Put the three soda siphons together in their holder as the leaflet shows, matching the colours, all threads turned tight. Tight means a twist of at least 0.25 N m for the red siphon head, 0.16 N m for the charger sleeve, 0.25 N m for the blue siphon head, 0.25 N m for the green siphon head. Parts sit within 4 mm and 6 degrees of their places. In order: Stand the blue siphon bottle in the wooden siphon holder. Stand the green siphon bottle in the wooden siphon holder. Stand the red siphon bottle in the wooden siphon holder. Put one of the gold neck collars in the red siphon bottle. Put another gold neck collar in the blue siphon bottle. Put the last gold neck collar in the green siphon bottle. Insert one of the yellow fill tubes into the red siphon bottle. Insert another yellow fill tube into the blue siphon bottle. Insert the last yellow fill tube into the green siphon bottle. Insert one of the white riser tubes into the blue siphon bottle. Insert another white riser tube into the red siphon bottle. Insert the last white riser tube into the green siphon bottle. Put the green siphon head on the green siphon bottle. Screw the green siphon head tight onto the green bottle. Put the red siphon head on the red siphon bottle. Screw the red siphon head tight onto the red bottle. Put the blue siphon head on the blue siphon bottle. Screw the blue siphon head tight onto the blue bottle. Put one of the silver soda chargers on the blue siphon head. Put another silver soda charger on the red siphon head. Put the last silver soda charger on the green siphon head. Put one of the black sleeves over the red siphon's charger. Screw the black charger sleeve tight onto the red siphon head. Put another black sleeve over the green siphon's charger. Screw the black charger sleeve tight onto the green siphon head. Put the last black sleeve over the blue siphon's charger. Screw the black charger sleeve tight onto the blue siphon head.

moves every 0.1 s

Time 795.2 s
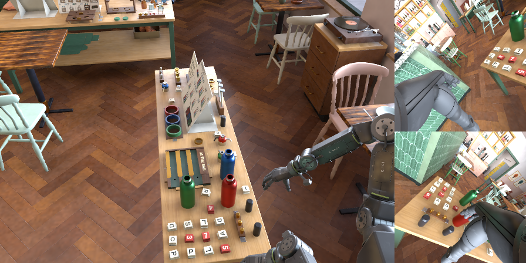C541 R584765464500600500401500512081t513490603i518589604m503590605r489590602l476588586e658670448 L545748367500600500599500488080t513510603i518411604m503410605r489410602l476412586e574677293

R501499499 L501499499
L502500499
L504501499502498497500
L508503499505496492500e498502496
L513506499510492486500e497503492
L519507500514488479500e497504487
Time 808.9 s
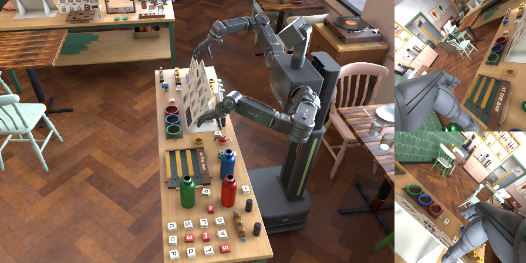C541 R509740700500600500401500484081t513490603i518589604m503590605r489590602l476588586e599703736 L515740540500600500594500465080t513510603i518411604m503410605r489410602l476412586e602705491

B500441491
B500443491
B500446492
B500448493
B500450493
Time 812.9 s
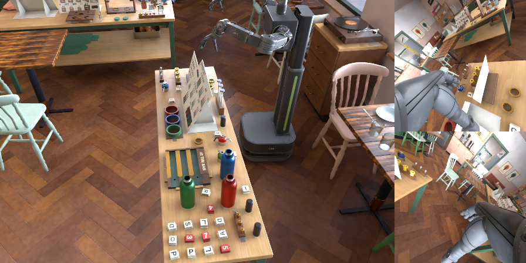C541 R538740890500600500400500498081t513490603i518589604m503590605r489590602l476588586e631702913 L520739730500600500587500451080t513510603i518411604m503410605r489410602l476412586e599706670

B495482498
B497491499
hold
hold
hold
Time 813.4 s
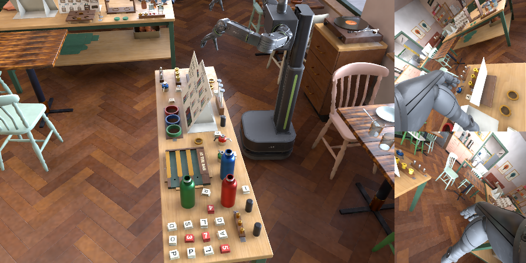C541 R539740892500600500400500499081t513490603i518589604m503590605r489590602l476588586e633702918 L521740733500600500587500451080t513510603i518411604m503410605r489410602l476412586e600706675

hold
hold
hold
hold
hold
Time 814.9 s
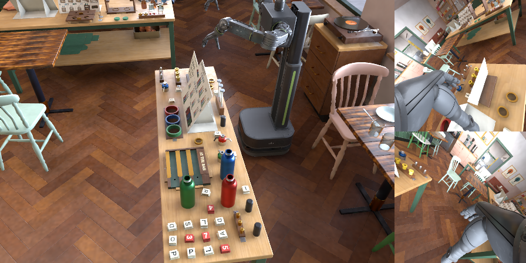C541 R529740896500600500400500491081t513490603i518589604m503590605r489590602l476588586e622703928 L524740735500600500591500458080t513510603i518411604m503410605r489410602l476412586e606705684

B504470525
B505467528
B505465530
B505462533
B506459535
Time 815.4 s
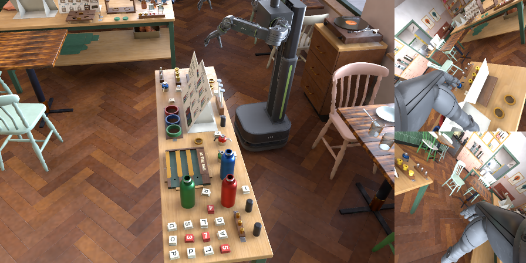C541 R514740900500600500402500479081t513490603i518589604m503590605r489590602l476588586e604703942 L528740740500600500595500469080t513510603i518411604m503410605r489410602l476412586e615706697

B507456537
B507454539
B507452541
B508450543
B509447545
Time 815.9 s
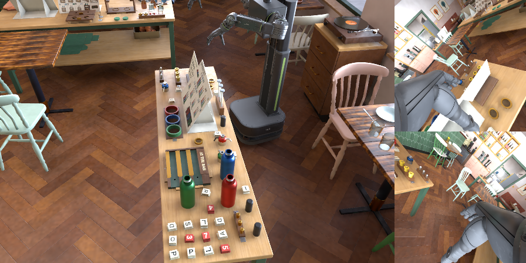C541 R494740903500600500407500464081t513490603i518589604m503590605r489590602l476588586e577703957 L532740747500600500599500484080t513510603i518411604m503410605r489410602l476412586e624706717

B509445547
B509443548
B509442550
B510440551
B510438553
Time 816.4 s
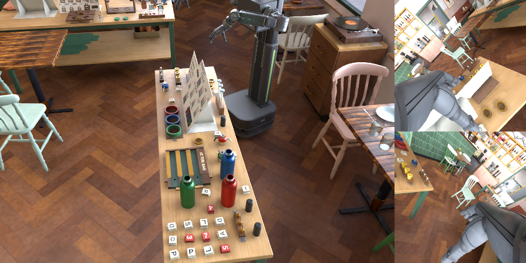C541 R469740902500600500415500447081t513490603i518589604m503590605r489590602l476588586e540703971 L535739756500600500600500503080t513510603i518411604m503410605r489410602l476412586e631706744

B511436554
B511435555
B511434556
B511433557
B512432558
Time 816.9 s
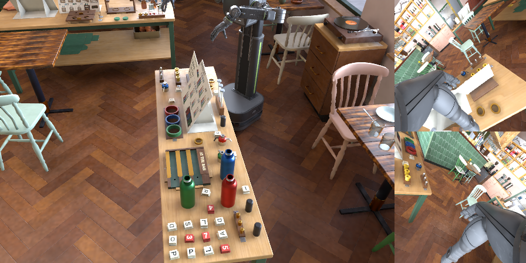C541 R441740896500600500428500431081t513490603i518589604m503590605r489590602l476588586e497703978 L537740767500600500597500524080t513510603i518411604m503410605r489410602l476412586e634706775

B512432559
B512431559
B512430560
B512430560
B512430560
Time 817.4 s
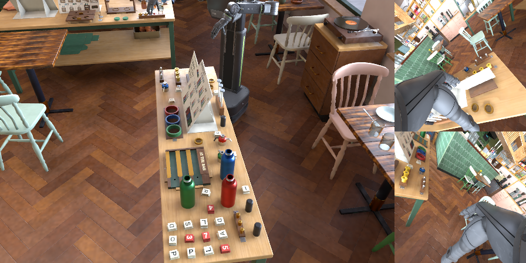C541 R413740882500600500446500416081t513490603i518589604m503590605r489590602l476588586e450703975 L536740778500600500589500545080t513510603i518411604m503410605r489410602l476412586e629706808

B512430560
B512429560
B512429560
B513430560
B512431559
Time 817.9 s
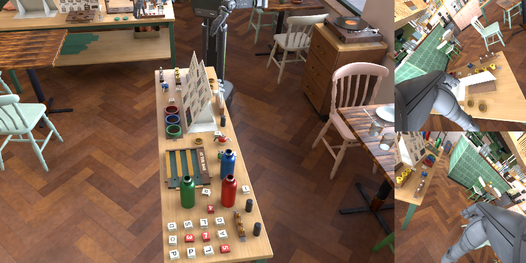C541 R390740863500600500466500406081t513490603i518589604m503590605r489590602l476588586e404703961 L533739789500600500576500564080t513510603i518411604m503410605r489410602l476412586e616706839

B512432559
B512432558
B511433557
B511434556
B511435555
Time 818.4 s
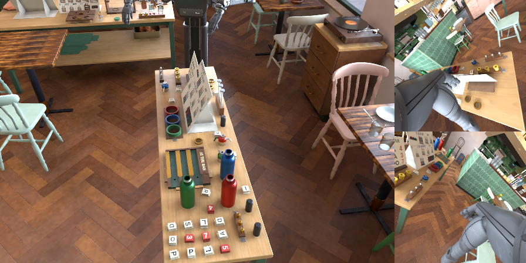C541 R372740839500600500487500401081t513490603i518589604m503590605r489590602l476588586e364703939 L527739799500600500561500579080t513510603i518411604m503410605r489410602l476412586e598706866

B511437554
B510439553
B510440552
B510441550
B509443548
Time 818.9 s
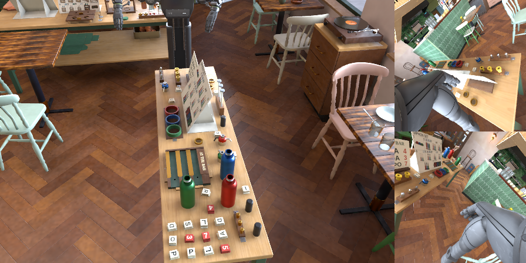C541 R360740815500600500507500400081t513490603i518589604m503590605r489590602l476588586e333703911 L521740806500600500544500590080t513510603i518411604m503410605r489410602l476412586e577706886

B508445547
B508447545
B508450543
B508452541
B507454539
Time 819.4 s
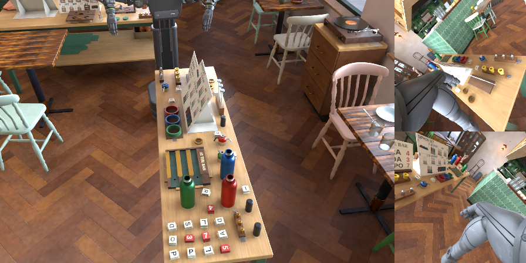C541 R355740794500600500523500403081t513490603i518589604m503590605r489590602l476588586e312703883 L515740811500600500528500596080t513510603i518411604m503410605r489410602l476412586e556706900

B507456537
B506459535
B506462533
B505465530
B505468527
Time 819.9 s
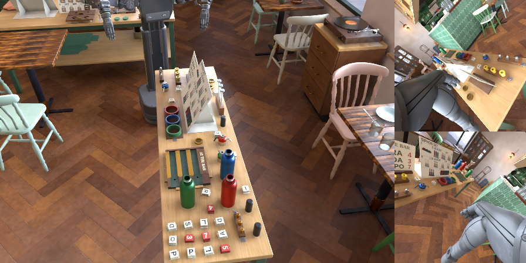C541 R353740777500600500535500406081t513490603i518589604m503590605r489590602l476588586e298703859 L509740815500600500516500599080t513510603i518411604m503410605r489410602l476412586e538706908

B504470525
B504473523
B503476520
B503480518
B502483515
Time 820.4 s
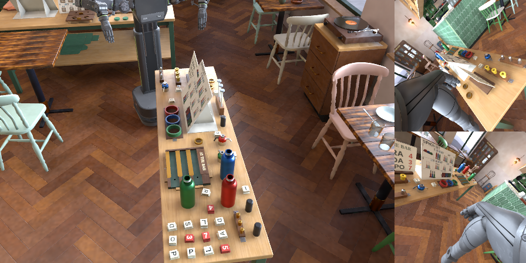C541 R352740766500600500543500410081t513490603i518589604m503590605r489590602l476588586e291703843 L505739816500600500508500600080t513510603i518411604m503410605r489410602l476412586e527706912

B502486512
B501488509
B501492507
B501495504
B500498502
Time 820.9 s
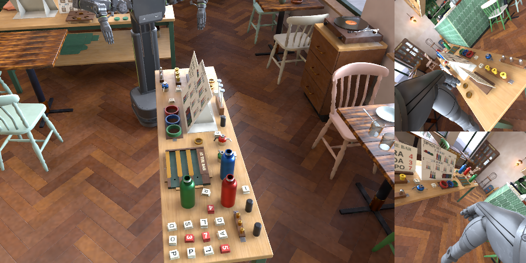C541 R352740763500600500545500411081t513490603i518589604m503590605r489590602l476588586e289703837 L504739817500600500506500600080t513510603i518411604m503410605r489410602l476412586e522705913

B500497503
B500493506
B501488509
B501484513
B502479517
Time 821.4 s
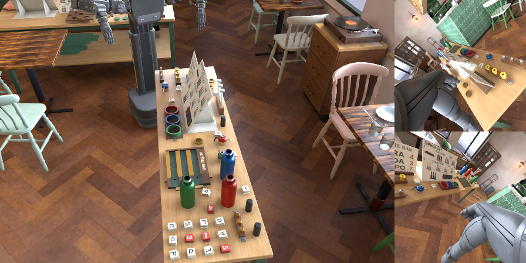C541 R353740759500600500548500412081t513490603i518589604m503590605r489590602l476588586e287703832 L503740818500600500502500600080t513510603i518411604m503410605r489410602l476412586e518705914

B502474520
B502470524
B503466527
B504461530
B504457534
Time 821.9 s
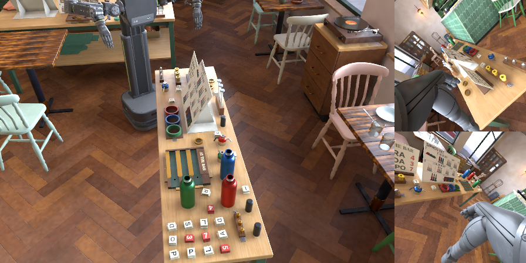C541 R353740746500600500557500418081t513490603i518589604m503590605r489590602l476588586e281703813 L496740819500600500492500600080t513510603i518411604m503410605r489410602l476412586e502705916

B504454537
B505451539
B505448542
B505445544
B506442546
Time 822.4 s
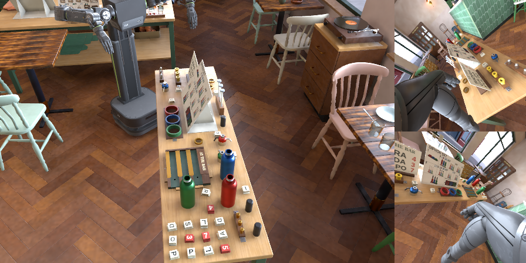C541 R356740725500600500569500428081t513490603i518589604m503590605r489590602l476588586e274703781 L486740821500600500477500597080t513510603i518411604m503410605r489410602l476412586e478706917

B507439549
B507437551
B507435552
B507434552
B507433553
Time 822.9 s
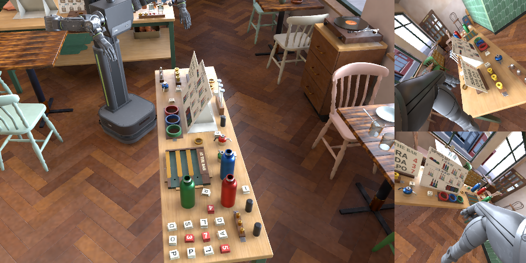C541 R365740701500600500582500442081t513490603i518589604m503590605r489590602l476588586e274703740 L473740819500600500458500591080t513510603i518411604m503410605r489410602l476412586e447706913

B507432555
B508431555
B508431555
B508431555
B508431555
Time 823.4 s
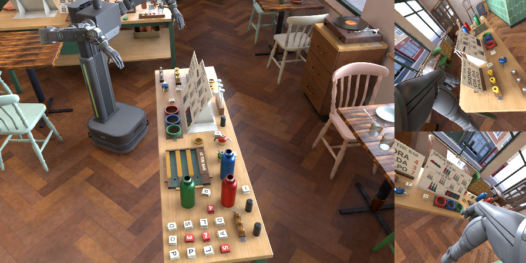C541 R379740677500600500592500461081t513490603i518589604m503590605r489590602l476588586e281703697 L460740816500600500440500580080t513510603i518411604m503410605r489410602l476412586e415706902

B507432554
B507433553
B507435552
B507437551
B507438550
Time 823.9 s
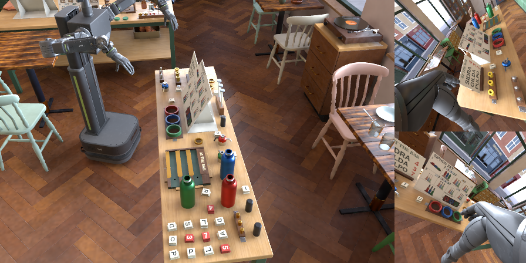C541 R396740658500600500598500480081t513490603i518589604m503590605r489590602l476588586e297703658 L449739810500600500425500567080t513510603i518411604m503410605r489410602l476412586e387706885

B506440548
B506443545
B506446543
B505449541
B504453538
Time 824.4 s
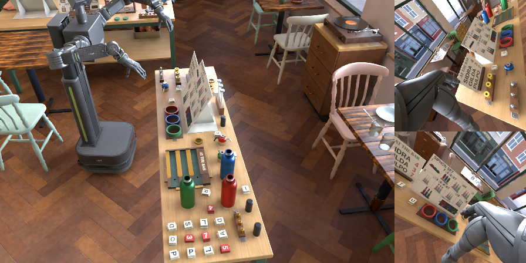C541 R414740645500600500600500496081t513490603i518589604m503590605r489590602l476588586e317703627 L440740803500600500415500553080t513510603i518411604m503410605r489410602l476412586e366706867

B504456535
B504459532
B503464529
B503468526
B502472522
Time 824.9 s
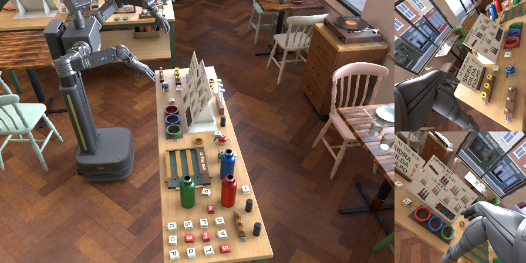C541 R427740638500600500600500507081t513490603i518589604m503590605r489590602l476588586e333703609 L435740798500600500410500543080t513510603i518411604m503410605r489410602l476412586e354706852

B502476519
B501481515
B501486511
B501491508
B501495504
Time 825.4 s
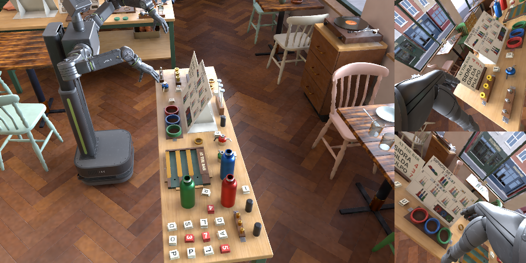C541 R432740635500600500599500512081t513490603i518589604m503590605r489590602l476588586e341703601 L433739796500600500408500539080t513510603i518411604m503410605r489410602l476412586e349706845

hold
hold
hold
hold
hold
hold
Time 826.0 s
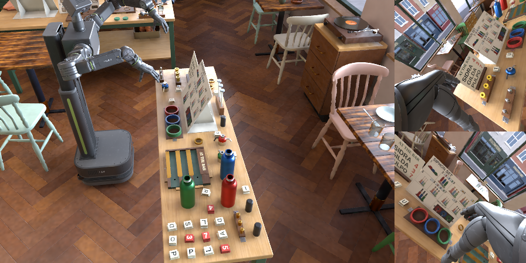C541 R433740635500600500599500512081t513490603i518589604m503590605r489590602l476588586e341703600 L433740796500600500408500539080t513510603i518411604m503410605r489410602l476412586e349705845

B502496500
B506488500
B510480500
B513473500
B516467500
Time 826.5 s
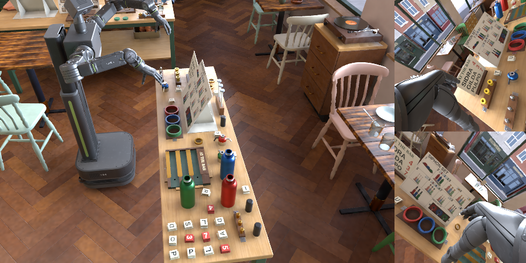C541 R438740627500600500599500512081t513490603i518589604m503590605r489590602l476588586e346703593 L439740787500600500408500539080t513510603i518411604m503410605r489410602l476412586e354705838

B520460501
B523454501
B525449500
B527446500
B529442500
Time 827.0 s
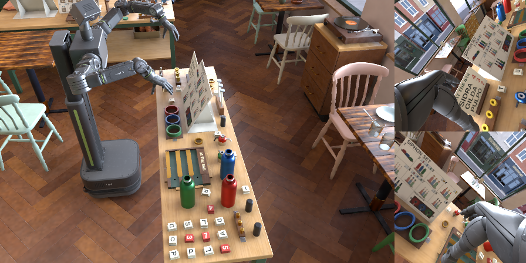C541 R455740602500600500599500512081t513490603i518589604m503590605r489590602l476588586e362703570 L456740763500600500408500539080t513510603i518411604m503410605r489410602l476412586e369706814

B530439500
B531438501
B532437501
B531437500
B530439500
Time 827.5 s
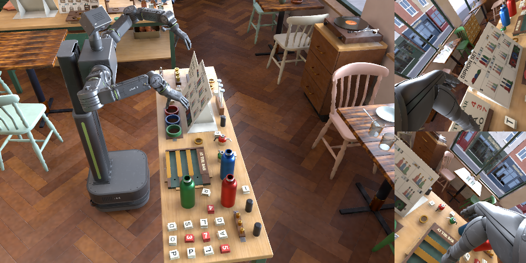C541 R476740570500600500599500512081t513490603i518589604m503590605r489590602l476588586e383703538 L477740731500600500408500539080t513510603i518411604m503410605r489410602l476412586e390705783

B529442500
B528445501
B526448501
B523453500
B520459500
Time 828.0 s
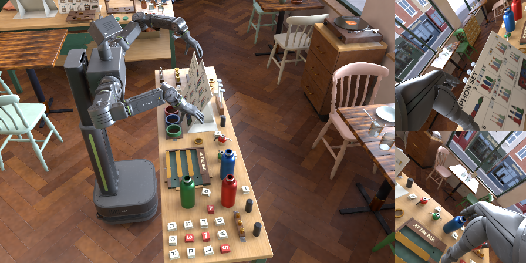C541 R494740543500600500599500512081t513490603i518589604m503590605r489590602l476588586e401703511 L494740704500600500408500539080t513510603i518411604m503410605r489410602l476412586e408706755

B517465500
B514472500
B510479500
B507487500
hold
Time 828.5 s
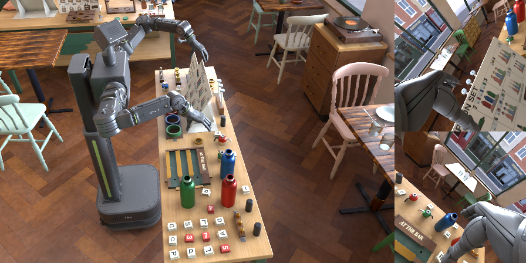C541 R501740532500600500599500513081t513490603i518589604m503590605r489590602l476588586e410702498 L501739693500600500408500539080t513510603i518411604m503410605r489410602l476412586e416706742

hold
hold
hold
hold
hold
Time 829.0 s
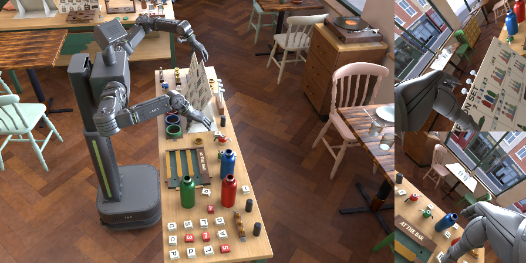C541 R501740533500600500599500513081t513490603i518589604m503590605r489590602l476588586e410703498 L501740694500600500408500539080t513510603i518411604m503410605r489410602l476412586e417705742

hold
hold
hold
hold
Ri501500500r500495501l500499500
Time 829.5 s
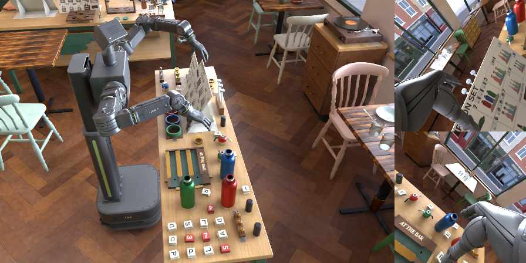C541 R501740533500600500599500513081t513490603i518589604m503590605r489590602l476588586e410703498 L501740694500600500408500539080t513510603i518411604m503410605r489410602l476412586e417705742

Rm501500500r500472499l501485506
Ri502500500r501448478l504459500
Rm502500500r502454460l506448478
Rr501476458l504464462
Rr500494476l501487468
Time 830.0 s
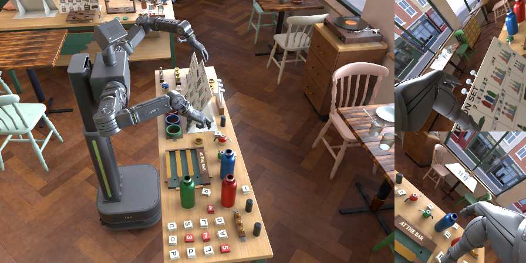C541 R501740533500600500599500512081t513489603i520589604m505590605r491534561l482532560e410703498 L501740694500600500408500539080t513510603i518411604m503410605r489410602l476412586e417705742

Rr501499491l500499484
Rr500501497
R498504499501498500500t500505501i500492501m500495500r500501498l501501497 L496502503500499500500
R499513496503492499500t500510501i500487501m500489500r500500499 L491508510500497500500
R499525493505485497500t500511501i500487500m500488500 L483515520500494500500
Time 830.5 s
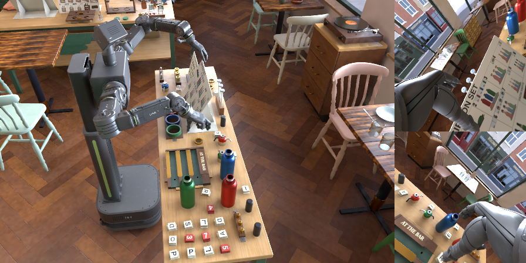C541 R501742532500600502599499517071t513497604i520578605m505582605r491534556l482533550e410705497 L500741695500600500407500537080t513510603i518411604m503410605r489410602l476412586e416706743

R500539490508477497500t500513500i500490500m500488500 L475524531500491500500
R502550488510472496500t500505500i500495500m500495500 L468531538500489500500
R506557487512469496500t500505500i500497500m500495500 L465536543500487500500
R517557487510473497500t500505500i500498500m500498500 L464540544500487500500
R532551490506482498500t500515499i500493500m500493499r500500498l500500498 L465544543500487500500
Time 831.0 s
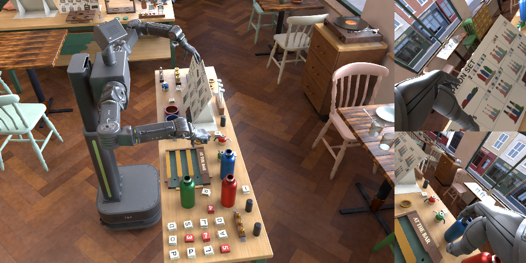C541 R504762528501599516586491550051t513508605i520570605m505572605r492534556l482533550e410717495 L488754711501600500402501522080t513510603i518411604m503410605r489410602l476412586e400715750

R547540496500495499500t500501500i500499500m500499500r500501500l500499500 L466546541500488501500
R558525502494509500500i500502500m500499500r500500501 L467549540500488501500
R563511507490519501500t500494500m500501500r500500501l500500501 L468550539500489501500
R565502510488525502500 L468552539501489500500
R559499510488525502500 L468552538501489500500
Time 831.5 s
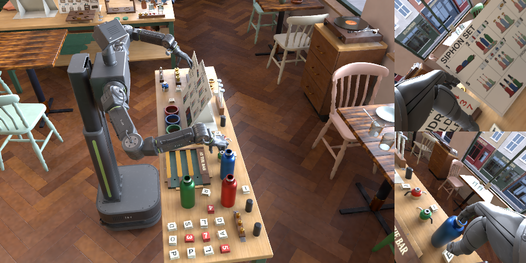C541 R527771528500600509592496538050t513508604i520571605m505570605r492534556l482533550e431741503 L476774726500600500400500506080t513510603i518411604m503410605r489410602l476412586e383725752

R549499509489521501500 L468552537500489500500
R534499506492516501500 L469551536500489500500e470515494
R519498503 L470549535500489500500
L473544531500490500500
L478536524500492500500
